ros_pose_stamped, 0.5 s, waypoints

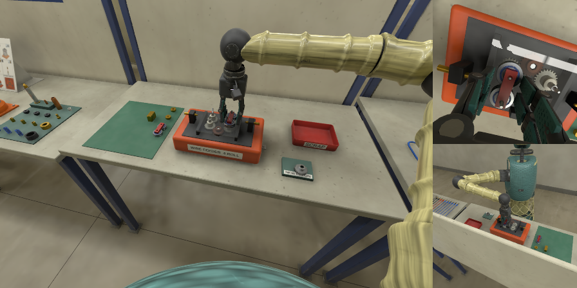R 681 -136 127, 0 0 -100, 35 93 0, 44. Base. Head -7 44. Camera 132 -11 531, 71 -9 -70, -13 -99 0
pose: {position: {x: 0.6810, y: -0.1356, z: 0.1270}, orientation: {x: 0.180, y: 0.984, z: 0.001, w: 0.001}}
gripper: {position: 0.0435}
base: {forward: 0.0000, left: 0.0000, turn_left: 0.000}
head: {pan: -0.129, tilt: 0.770}

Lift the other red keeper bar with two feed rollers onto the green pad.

pose: {position: {x: 0.6816, y: -0.1354, z: 0.1267}, orientation: {x: 0.181, y: 0.984, z: 0.001, w: 0.002}}
gripper: {position: 0.0305}
base: {forward: 0.0001, left: 0.0000, turn_left: 0.000}
